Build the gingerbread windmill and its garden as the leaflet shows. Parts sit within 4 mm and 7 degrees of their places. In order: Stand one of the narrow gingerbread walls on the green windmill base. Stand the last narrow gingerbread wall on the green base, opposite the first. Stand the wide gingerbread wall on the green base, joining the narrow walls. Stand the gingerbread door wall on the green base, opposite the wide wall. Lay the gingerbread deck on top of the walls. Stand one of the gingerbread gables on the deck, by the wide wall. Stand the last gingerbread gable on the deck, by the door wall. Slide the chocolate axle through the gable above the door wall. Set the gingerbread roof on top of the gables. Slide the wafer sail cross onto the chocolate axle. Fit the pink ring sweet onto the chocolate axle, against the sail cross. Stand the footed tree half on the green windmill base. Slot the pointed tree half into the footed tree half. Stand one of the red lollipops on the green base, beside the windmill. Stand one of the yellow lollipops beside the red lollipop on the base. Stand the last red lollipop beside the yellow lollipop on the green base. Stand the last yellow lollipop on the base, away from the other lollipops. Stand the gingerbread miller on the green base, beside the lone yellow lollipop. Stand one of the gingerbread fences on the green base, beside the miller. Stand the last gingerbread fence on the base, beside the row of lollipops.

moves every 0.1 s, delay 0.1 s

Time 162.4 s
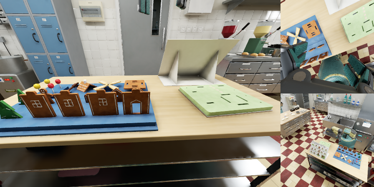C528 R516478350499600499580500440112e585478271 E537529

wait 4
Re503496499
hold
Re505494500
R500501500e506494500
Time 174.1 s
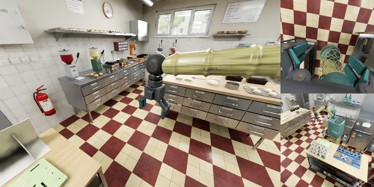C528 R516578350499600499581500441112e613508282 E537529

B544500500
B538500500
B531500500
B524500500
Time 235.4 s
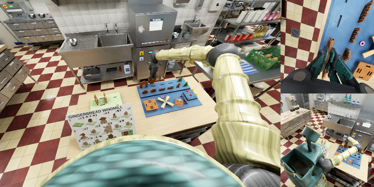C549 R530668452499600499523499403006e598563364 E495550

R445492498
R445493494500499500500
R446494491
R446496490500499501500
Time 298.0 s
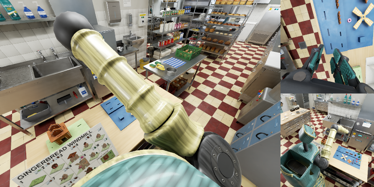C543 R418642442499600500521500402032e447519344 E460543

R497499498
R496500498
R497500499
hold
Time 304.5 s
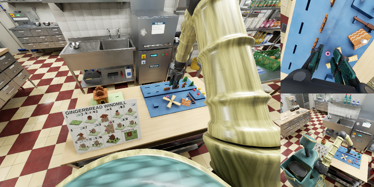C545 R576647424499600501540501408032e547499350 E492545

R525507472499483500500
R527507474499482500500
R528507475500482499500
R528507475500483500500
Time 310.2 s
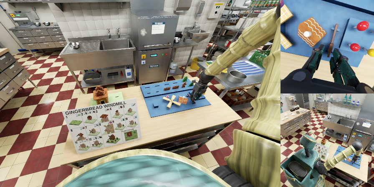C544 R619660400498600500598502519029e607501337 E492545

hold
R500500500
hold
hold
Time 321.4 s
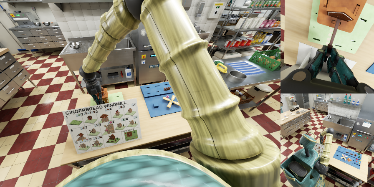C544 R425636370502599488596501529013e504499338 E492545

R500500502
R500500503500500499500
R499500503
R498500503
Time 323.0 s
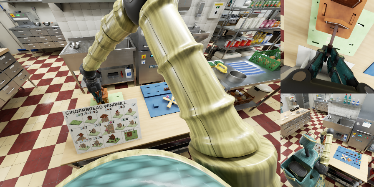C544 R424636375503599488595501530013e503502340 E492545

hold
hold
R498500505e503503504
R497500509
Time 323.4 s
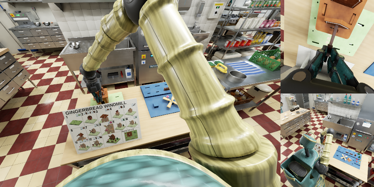C544 R423636376503599488595501530013e503502340 E492545

R497500512501500501500
R496500512
R496500511501500500500
R496501511501500500500
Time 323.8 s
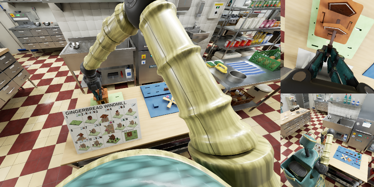C544 R422637381502599488595501530013e503505342 E492545

R496501509
R498500506
R498499505
R498499505
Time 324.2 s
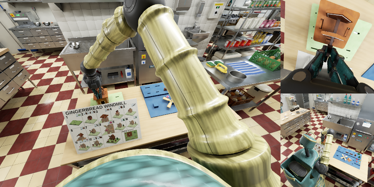C544 R421637385502599489595501530013e502507343 E492545

R498500505
R498500505
R498500506
R498500506
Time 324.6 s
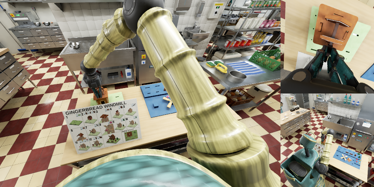C544 R420637387502599489595501530013e502509344 E492545

R499500502501500500500
R500501498502500501500
R501502496503500501500
R501502496503500501500
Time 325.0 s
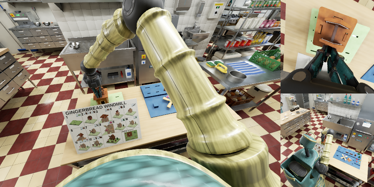C544 R419637387501600491595501530013e501509344 E492545

R500504498505500502500
R500505499506500502500
R501503498504500501500
hold
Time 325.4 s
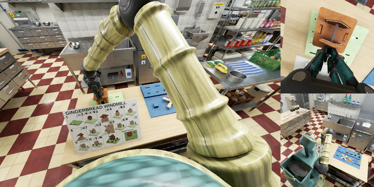C544 R420639387499600498595501530013e500506341 E492545

R500500500
hold
hold
hold
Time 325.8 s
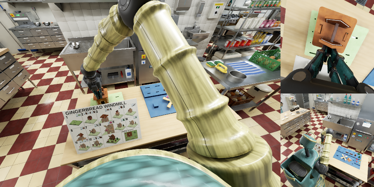C545 R420639386499600498595501530013e499505340 E492545

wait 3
R500500500
hold
hold
R500500500500500500514
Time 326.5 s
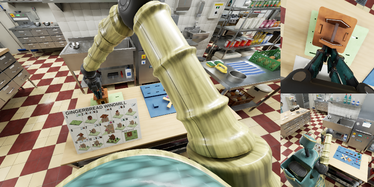C544 R420639387499600498595501530013e499505340 E492545

R500500500500500500513
hold
hold
R500493500
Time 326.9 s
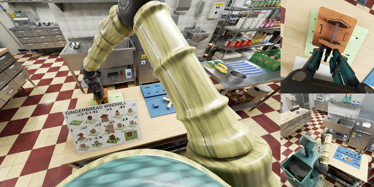C544 R420639387499600498595501530026e499505340 E492545

R500481500e507491497
R503477500e511488496
R510483500e512488497
R523491502500500500506e518488500
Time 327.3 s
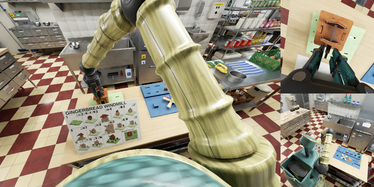C544 R420633387499600499595501530026e502502339 E492545

R538497504e527487503
R549501505500501500500e532486503
R553503505500504500500e533486502
R554504504499508499500
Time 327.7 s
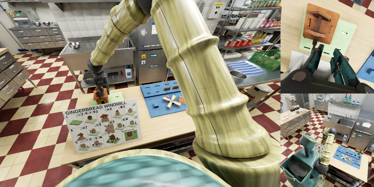C545 R435631388499600499596501529032e513495339 E492545

R553505505499512499500
R553506505500514500500
R553507504500515500500
R553506505500516499500e524491498
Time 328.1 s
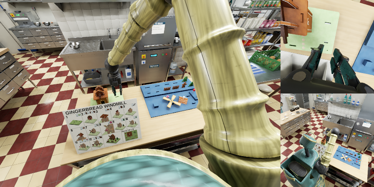C544 R459633390498600499599502513032e526490339 E492545

R553506505500516499500
R553507505500515499500
R553507504500515499500
R553507505500515499500
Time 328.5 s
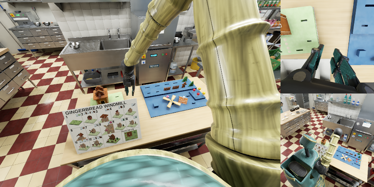C545 R483636392499600499599501489032e536486338 E492545

R553508505500515499500e524497501
R553508505500515499500
R553508505500515500500
R552507504500515499500
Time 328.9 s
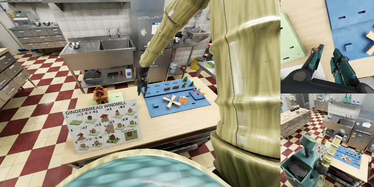C545 R506640395499600499594501466032e547485338 E492545

R552507505500515499500
R552508505500516499500
R553508505500516499500e526503502
R552508505500515500500e527504502
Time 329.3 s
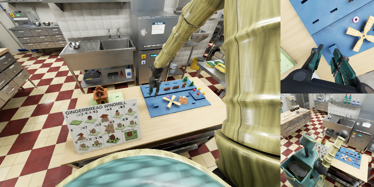C544 R530644397499600499583500445032e557485339 E492545

R552508505500515500500e525505502
R552508505500515499500e524506502
R552508506501515499500e524506501
R552509506501515499500e523507502
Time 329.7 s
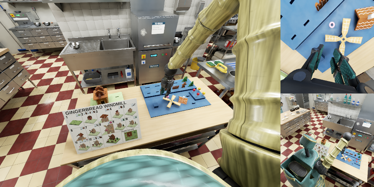C544 R553648399498600499568500427032e570487340 E492545

R552509506500515499500e524509502
R551509506500514499500
R550509507500513499500
R544507507500510499500
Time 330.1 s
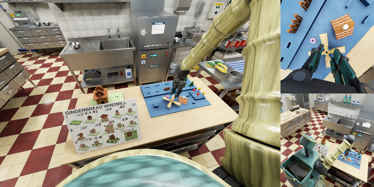C544 R576652402499600499550500413032e582491340 E492545

R535505506
R525503505
R518502503
R509501501
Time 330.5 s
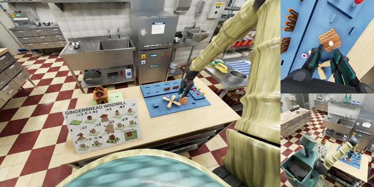C545 R593655405499600499542500409032e591495341 E492545

R503500500
hold
hold
hold
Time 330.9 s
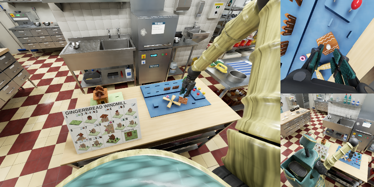C544 R595655405499600499542500409032e592496341 E492545

hold
hold
R499500499
hold
hold
R499499500
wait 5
R500506499
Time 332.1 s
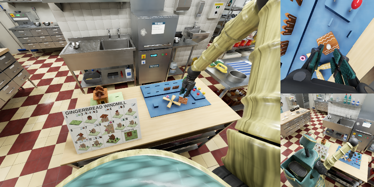C544 R595655405499600500542500409032e592496341 E492545

R500513499501500501500
R500516499
R500515499e505510506
R499511500
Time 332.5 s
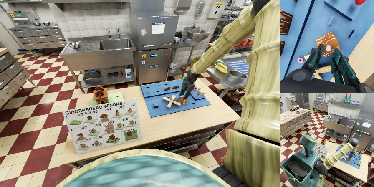C545 R595661405499600500542501409032e593499343 E492545

R499508500
R499504500
hold
R500499499
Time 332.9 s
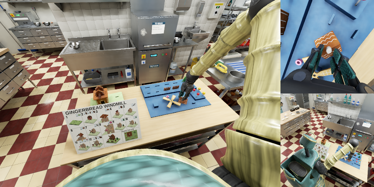C545 R595664405499600500542501409032e594502345 E492545

R500499499500501500476
hold
R500500500500500500500
hold
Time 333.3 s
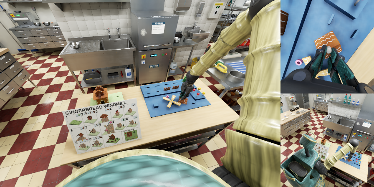C544 R595664405499600500541501409015e594502345 E492545

hold
hold
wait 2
R499497500
R499491500
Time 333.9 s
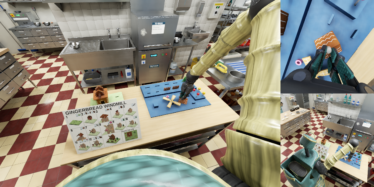C544 R595664405498600500541501409015e594502344 E492545

R500486500
R500484500
R499488499
hold
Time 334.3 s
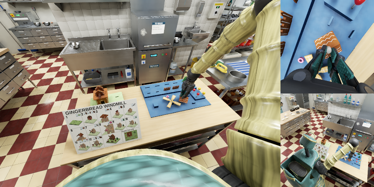C544 R595659405498600500541501409015e594498342 E492545

R499499500
hold
hold
R486489501500494500500
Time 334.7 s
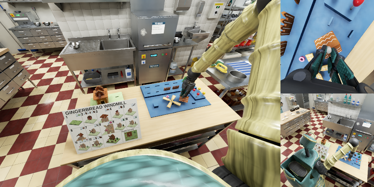C545 R595658405498600500541501409015e593497341 E492545

R471480503500488500500
R459477502500484499500
R451479500500482500500e483486495
R448482499500481500500e483489496
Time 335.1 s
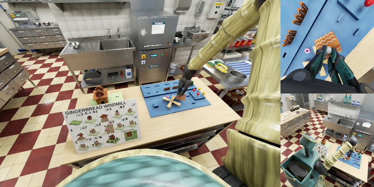C544 R584651406499600500555501417015e588493339 E492545

R448486498499481500500
R448487498499481501500
R446487498500481501500
R447488497500481500500
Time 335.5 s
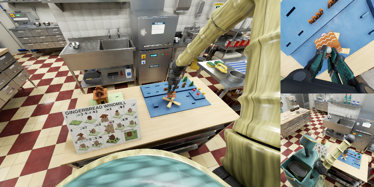C545 R561644405499600499577501436015e579488338 E492545

R447488496500481500500e482496500
R446489496500481501500
R447489497500481501500
R447489497499481501500
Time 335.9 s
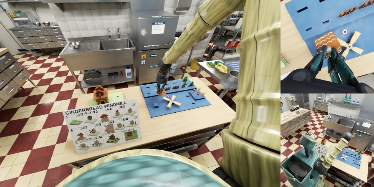C544 R538639403499600500592501461015e569485338 E492545

R446488496499481500500
R447489496500481500500e482501502
R446488497500481501500
R447488497500481501500
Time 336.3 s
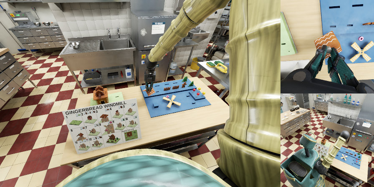C544 R514634402500600499600500490015e560485339 E492545

R447488496500481501500
R446488496500481501500e482505505
R447488496500481500500e482506506
R448487498500482501500e481507506
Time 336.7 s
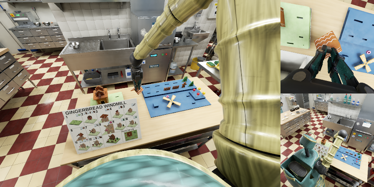C544 R490628400499600498598501520015e551486340 E492545

R447487498500482501500e480508505
R447486497500481501500e479509506
R447486497500481500500e478510505
R448486498500481500500e478511506
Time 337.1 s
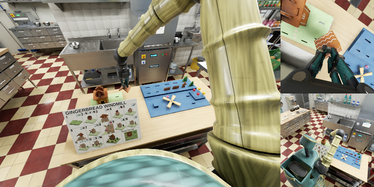C545 R467623399499600498588501547015e541490342 E492545

R448487498500481501500e476513506
R447486499500481501500e475513505
R447488499500481501500e473516506
R447492501500482501500e471519507
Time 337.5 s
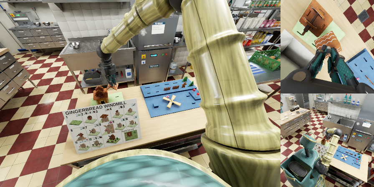C544 R444616399500600498571502571015e530496345 E492545

R450498501500483501500e470522507
R460509502501486501500e473523507
R472518502501491500500e479522507
R485519501500495500500e486516505
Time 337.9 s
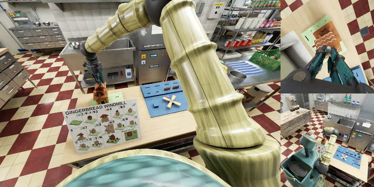C544 R423616399500600498550502586015e517505348 E492545

R493514500e493509503
R498507500501500501500
hold
hold
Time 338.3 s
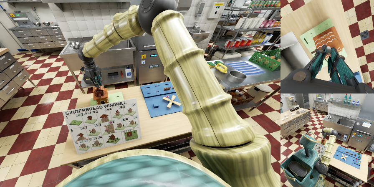C545 R418622400500600498546502589015e512510350 E492545

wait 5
R500500500
hold
hold
hold
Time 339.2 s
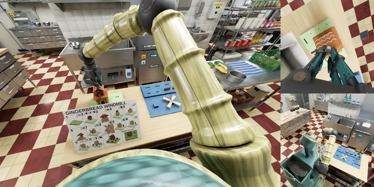C544 R418622400499600498546502589015e512510350 E492545

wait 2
R501501500500501500500
R501503499500501501500
R500505499
R500506500
R500508500
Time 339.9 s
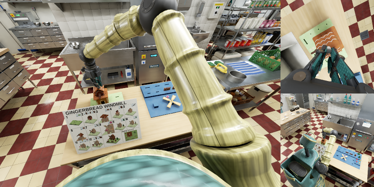C544 R418624400499600499547502588015e513511350 E492545

R500509499
hold
R500501500
hold
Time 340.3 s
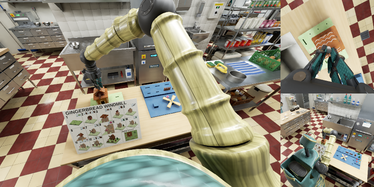C545 R418627399499600499547502588015e512512351 E492545

hold
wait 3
R500500500500500500515
R500500500500500500513
hold
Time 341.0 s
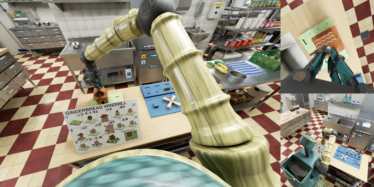C544 R418627400499600498547502588017e512512351 E492545

hold
R500493500
R500481500500501500500
R505474501500503503494
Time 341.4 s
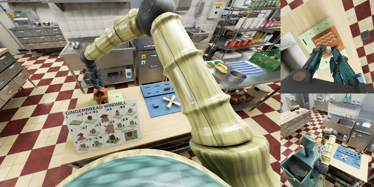C545 R418626400499600498547502588028e512512350 E492545

R514476503501507507500
R525487505501511510500e539482501
R535500506501513511500e547486503
R539509505501514512500
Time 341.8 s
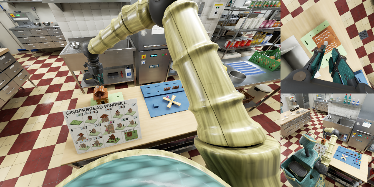C544 R424617401490599500556505583022e523504349 E492545

R540513503501514513500
R539514502501513513500
R539515501501513512500
R540515500501514512500
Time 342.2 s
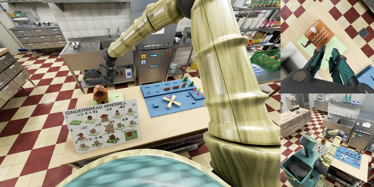C544 R441622403471596507570516570022e543499350 E492545

R539514498502514512500
R540514497502514512500
R540513497501514512500
R540513496501514512500
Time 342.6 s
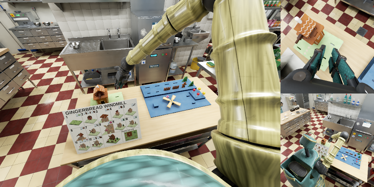C544 R459628402457588517579529554022e558494347 E492545

R540513496501514512500
R539512495502514512500
R540512493502514512500
R540512493501513512500e528505499
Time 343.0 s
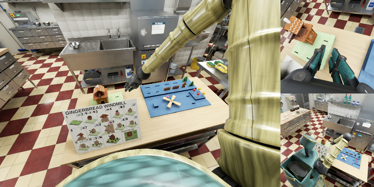C544 R477634401446578530582543536022e569493345 E492545

R540511493501513512500e532508500
R540511493501514512500e536513501
R540511492502514512500e541518501
R541510491502514512500e544521500
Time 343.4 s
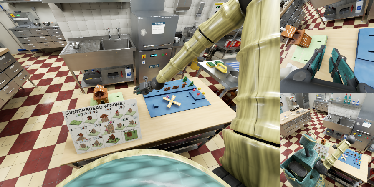C544 R495639398440567543579558520022e583497344 E492545

R541510491501514512500e548524498
R540509491502514513500e551529497
R540509490502514513500
R541509489501514512500
